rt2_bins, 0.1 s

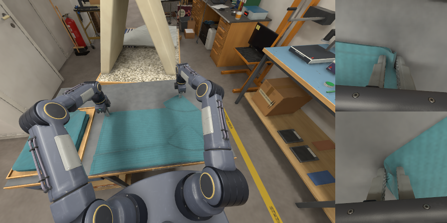R 678 -282 834, -2 0 -100, -99 12 2, 16. L 640 235 834, -1 0 -100, 99 -12 -1, 16. Base. Head -15 52. Camera 46 -19 1510, 59 -16 -79, -26 -97 0

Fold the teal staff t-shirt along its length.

0 128 128 128 128 128 128 226 126 128 128 128 127 128 237 128 128 128 128 128
